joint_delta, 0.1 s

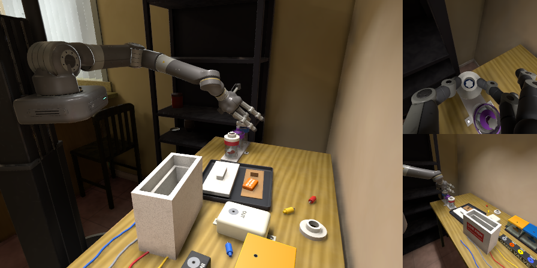R joints -66 88 -75 99 -27 -67 -150, 764 253 146, 62 30 -72, 45 -89 2, 33, tips 0 -31 176, 30 105 171, 0 25 178, -30 104 172. Torso joints 858. Base. Camera 477 -831 478, 7 93 -35, 100 -8 -1

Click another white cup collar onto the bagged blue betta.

R502511508495512506493484t500504499i500500500m500494499r500500501 B500500500
